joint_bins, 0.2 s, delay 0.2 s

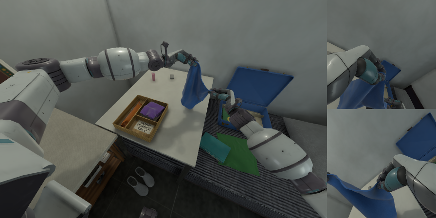R joints 55 42 -52 105 -2 -25 137, 806 -59 229, 42 88 -23, 90 -43 2, 0, tips 22 49 154, 32 65 156, 7 61 153. L joints 96 54 -83 100 68 -9 92, 834 96 384, 15 -95 -29, -99 -15 -2, 0, tips 18 -48 153, 30 -63 154, 4 -63 156. Torso joints 503. Base. Head 22 49. Camera 173 29 689, 61 25 -75, 37 -93 0

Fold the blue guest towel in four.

159 136 95 120 153 149 119 0 128 128 128 128 128 128 128 128 128 156 124 86 122 126 154 143 0 128 128 128 128 128 128 128 128 128 128 128 128 128 128 128
